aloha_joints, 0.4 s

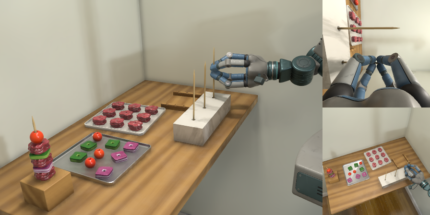R joints 129 -110 56 101 -72 -35 -16, 541 -38 153, 84 54 -2, 39 -59 71, 10, tips 0 -14 158, 14 0 158, 0 15 157, -14 0 158. Torso joints 512. Base. Camera -133 828 507, 68 -62 -40, -69 -72 -5
[2.244, -1.918, 0.978, 1.765, -1.249, -0.602, -0.280, 0.06, 0.000, -0.014, 0.158, 0.014, 0.000, 0.158, 0.000, 0.015, 0.157, -0.014, 0.000, 0.158, 0.512, 0.000, 0.000, 0.000]

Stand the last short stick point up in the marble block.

[2.237, -1.909, 1.048, 1.735, -1.277, -0.613, -0.328, 0.00, 0.000, -0.011, 0.156, 0.011, 0.000, 0.156, 0.000, 0.012, 0.156, -0.009, 0.000, 0.155, 0.512, 0.000, 0.000, 0.000]
